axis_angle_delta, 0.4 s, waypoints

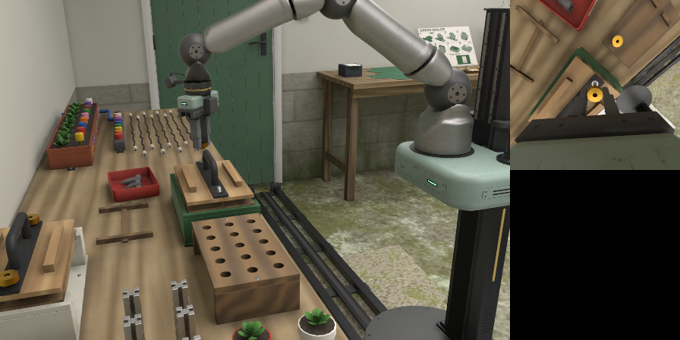R 681 -75 156, 0 1 -100, -69 -72 0, 27. Camera 849 1090 486, -24 -91 -33, -96 26 -3

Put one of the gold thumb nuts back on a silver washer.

position: 0.0 0.0 -2.9; rotation: -0.81 -0.58 0.01 0.5; gripper: 2.2
